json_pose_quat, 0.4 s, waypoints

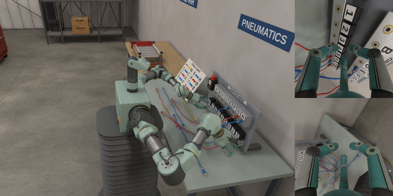R 450 -431 328, 61 0 -79, -79 0 -61, 32, tips 0 -24 146, 21 12 147, -20 12 147. L 620 154 190, 85 -19 -49, 47 69 55, 31, tips 0 24 147, 20 -11 147, -20 -11 147. Base. Camera -152 -1137 1112, 20 83 -52, 98 -21 4
{"right": {"position": [0.450, -0.431, 0.328], "rotation": [0.230, -0.669, 0.669, -0.228], "gripper": 0.032, "thumb": [0.000, -0.024, 0.146], "index": [0.021, 0.012, 0.147], "middle": [-0.020, 0.012, 0.147]}, "left": {"position": [0.620, 0.154, 0.190], "rotation": [0.493, 0.376, 0.776, 0.118], "gripper": 0.031, "thumb": [0.000, 0.024, 0.147], "index": [0.020, -0.011, 0.147], "middle": [-0.020, -0.011, 0.147]}, "base": [0.000, 0.000, 0.000]}

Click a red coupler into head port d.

{"right": {"position": [0.451, -0.432, 0.328], "gripper": 0.031, "thumb": [0.000, -0.024, 0.147]}, "left": {"position": [0.575, 0.181, 0.311], "rotation": [0.322, 0.268, 0.880, 0.224], "index": [0.020, -0.012, 0.147]}}
